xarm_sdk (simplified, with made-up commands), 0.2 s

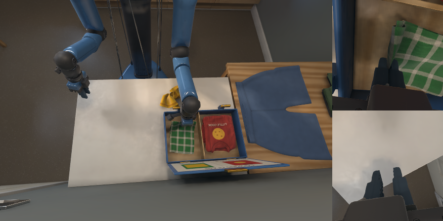R 381 -267 132, 21 0 -98, 95 -25 20, 20. L 537 237 57, 11 1 -99, 99 0 11, 6. Base. Camera 751 64 947, -31 9 -95, 6 100 7
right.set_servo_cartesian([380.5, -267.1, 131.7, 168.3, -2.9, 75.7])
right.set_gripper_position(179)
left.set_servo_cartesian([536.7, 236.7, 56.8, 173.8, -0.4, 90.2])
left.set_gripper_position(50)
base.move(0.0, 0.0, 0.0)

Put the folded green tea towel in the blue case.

right.set_servo_cartesian([380.6, -267.2, 131.7, 168.4, -2.9, 75.7])
left.set_servo_cartesian([534.0, 236.4, 51.7, 175.3, -0.5, 90.2])
left.set_gripper_position(38)
base.move(0.0, -0.2, 0.0)
